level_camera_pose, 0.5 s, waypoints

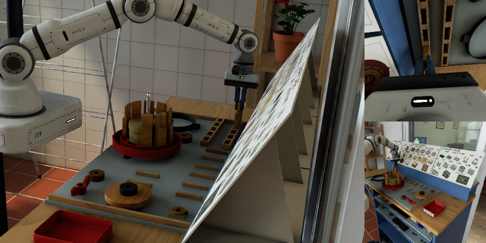R 225 494 1601, 0 100 0, -96 1 29, 7. Base. Camera 604, 2 33 94, 100 -6 0
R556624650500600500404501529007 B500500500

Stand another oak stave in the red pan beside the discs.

R551603646501600500403501526000
